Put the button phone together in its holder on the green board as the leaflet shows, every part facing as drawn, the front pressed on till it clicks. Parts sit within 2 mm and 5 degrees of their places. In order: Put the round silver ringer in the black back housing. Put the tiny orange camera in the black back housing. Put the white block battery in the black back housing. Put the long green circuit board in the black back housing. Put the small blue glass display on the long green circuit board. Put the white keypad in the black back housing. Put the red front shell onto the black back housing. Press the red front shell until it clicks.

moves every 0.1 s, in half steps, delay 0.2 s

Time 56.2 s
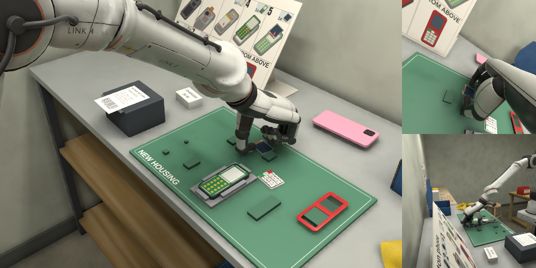C536 R535650439502600501586497551020t524538655i524595656m509562605r486557593l470556584e448534350

Ri500495500
Rt500498500i500499500
Rt500500499i500497499m500500498r500500499l500500499
Rt501501498i501497498m500499495r500500496l501500496
R499494499t501503499i501496499
R499488499m500500495r499500496l501501496
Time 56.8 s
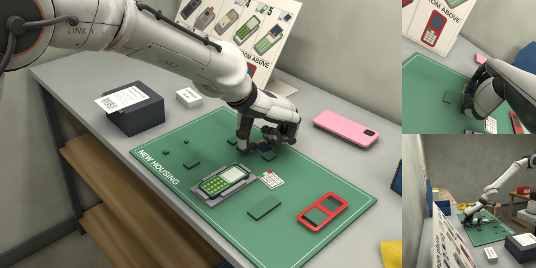C536 R536650439502600501586497551015t524540654i524591656m509562604r486557593l470556584e448534350

R499482499t500504499m500500495r499500496l501501496
R499478499i500496499r500500496
R499474499m500500496r500501496l500501497
R499474499m500500496r500501496l500501497
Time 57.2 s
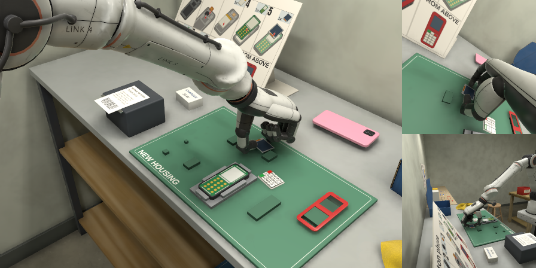C536 R535648438502600501586497550015t525540654i525591657m509562597r486557587l470557578e447533349

R500482497
Rm500501497r500502498l500501498
hold
hold
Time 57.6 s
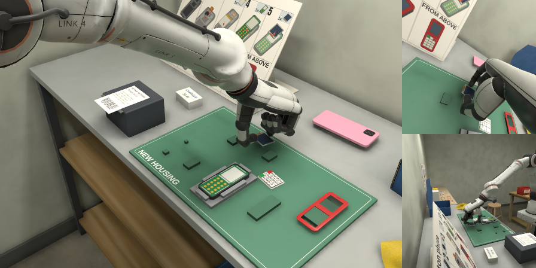C536 R535644438503600501586497551015t524540654i524590657m509562593r486558583l469558575e446533348

R497492497500488500500r499501499
R494486492500474500500
R493486487501470499500
R491488486501470499500
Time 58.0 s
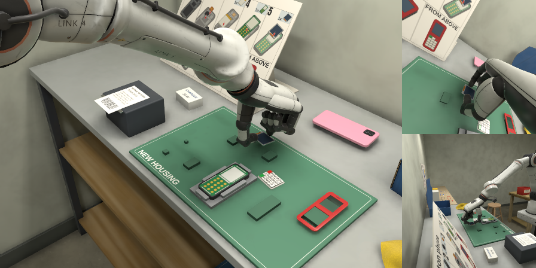C536 R535643438502600501581497558015t524540654i524590657m509563592r486560582l469559574e446532346

R489490483500470500500
R487492482501470501500
R489492480501472501500
R489492480501472501500
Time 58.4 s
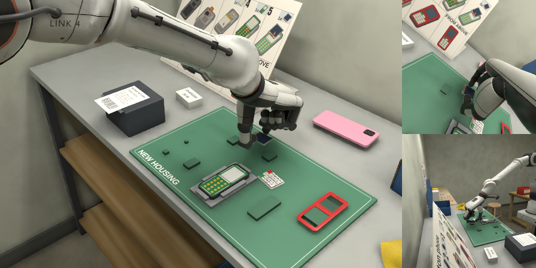C536 R533641435503600502566497575015t524540654i524590657m509563592r485560582l469559574e446530342

R487494479501468501500
R484494476501464501500
R483494475501462501500
R479494470501456501500
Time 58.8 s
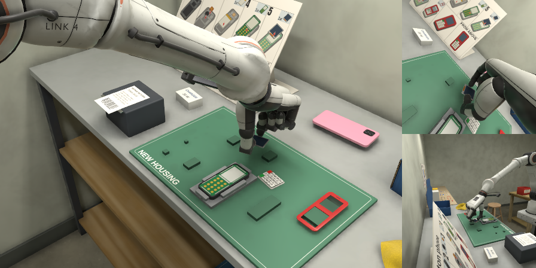C536 R530640430503600502547497588015t524540654i524590657m509563592r485560582l469559574e446529338

R476496465501450501500
R474496460501446501500
R473500459501442501500t500504499i501495497m500501500
R476502462500444503500
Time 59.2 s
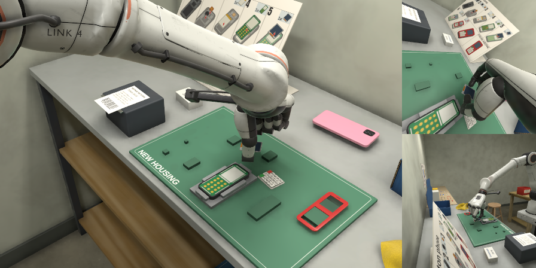C536 R525639423502600504512496599015t524540654i524590657m509563592r485560582l469559574e448529335

R476504462499444504500
R476506465497446503500
R479508468499450501500
R480510472499454504500
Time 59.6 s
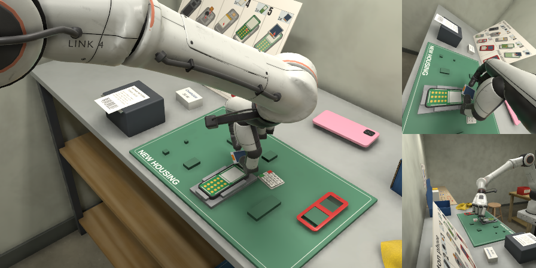C536 R520640416501600505471495596016t524540655i525590656m509564592r485560582l469559574e454531335

R484510476499458504500
R489514483497462503500
R491516489497466503500
R493514493499478501500
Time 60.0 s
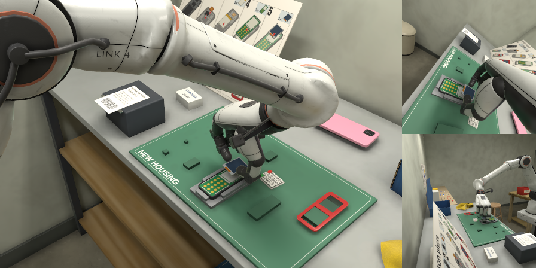C536 R516642411499600505442495582016t524540655i525590656m509564592r485560582l469559574e459535337

R496508496
hold
hold
R500500500499500501500
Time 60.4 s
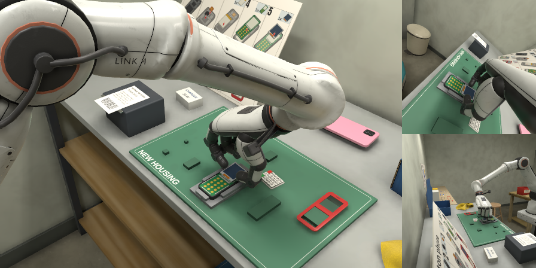C536 R516645410498600505435495576016t524540655i525590656m509564592r485560582l469559574e461537339

hold
R499498499
hold
hold
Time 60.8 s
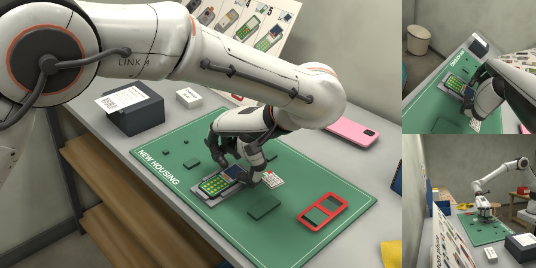C536 R516645410497600504435495576016t524540655i525590656m509564592r485560582l469559574e462538339

R497500500494502500500
R499502501489502497500
R499502501492502497500
R497502500497500500500
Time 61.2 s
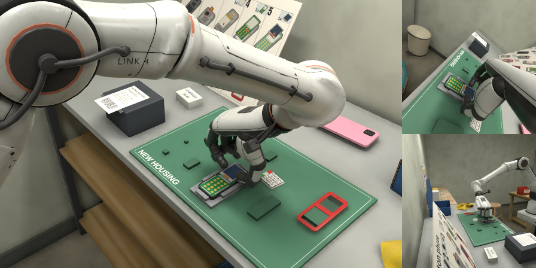C536 R516645410498600500435499576016t524540655i525590656m509564592r485560582l469559574e462538340

Ri501496499
hold
hold
Rt500502499i500498499
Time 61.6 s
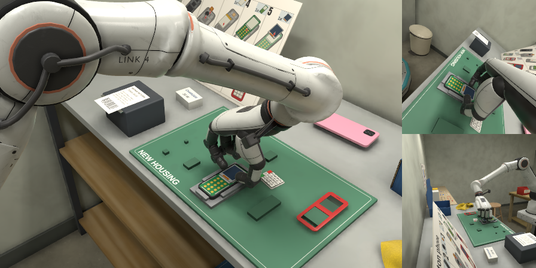C536 R515646410498600499435500576016t524540655i525590656m509564592r485560582l469559574e462538341

Rt500499500i499500500
Ri500501500
Rt500498500i500502500
Rt500497500i500503500
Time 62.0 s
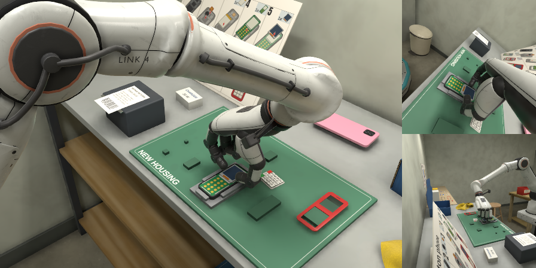C536 R515646410498600499435500576016t524539655i525590656m509564592r485560582l469559574e462538341

hold
Ri500502500
hold
R500494500
R499486499i499501500
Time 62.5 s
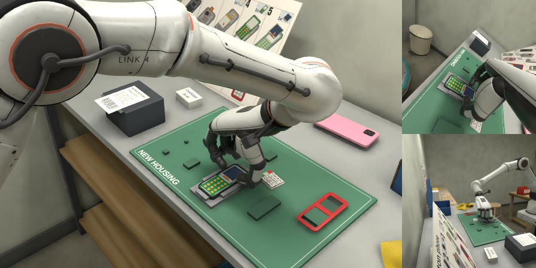C536 R515646410498600499435500576020t524536655i525593656m509564592r485560582l469559574e462538341

R520476497501504499500t499496500i499506500m500499504r500499503l500499502
R558468496503512500500i499508500m500499508r500497505l501497504
R588488497503518500500m500500509r501496506l500499504
R593526497504520499500m500500508r501497505l502497505
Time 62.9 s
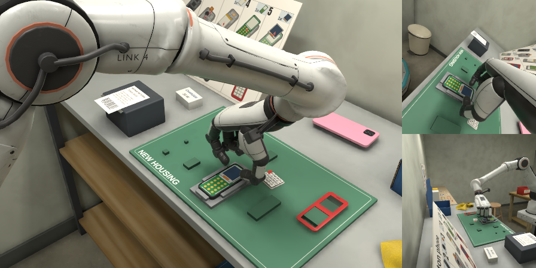C536 R521641410499600500438499579026t524533655i524598656m509563596r486558584l469557576e463539340

R571540497504514499500m500499506r500500503l501498504
R535522496r500500503l501498504
Rr500500503
R497498500500502497500r500500503l500501502
